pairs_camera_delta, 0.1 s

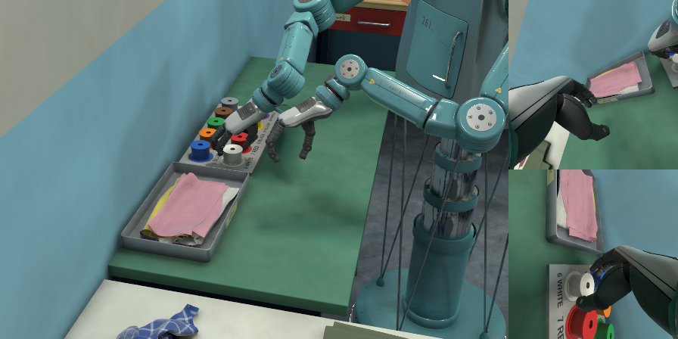R -52 -56 1844, -21 61 76, -89 21 -41, 59, tips 15 10 124, 21 84 125, 4 84 126. L 76 -35 1621, -14 88 44, 93 -3 37, 53, tips 15 -13 124, 21 -81 125, 4 -81 125. Base. Camera 917, 2 -87 -49

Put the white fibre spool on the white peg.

R: position x=+4 y=-24 z=-12 rotation rx=-0.2 ry=+0.3 rz=+0.1 grip=+5 thumb thumb_x=+0 thumb_y=-2 thumb_z=+0 index index_x=+0 index_y=+2 index_z=+0 middle middle_x=+0 middle_y=+2 middle_z=+0 | L: position x=+0 y=+0 z=+0 grip=+9 thumb thumb_x=+0 thumb_y=+4 thumb_z=+0 index index_x=+0 index_y=-3 index_z=+0 middle middle_x=+0 middle_y=-3 middle_z=+0
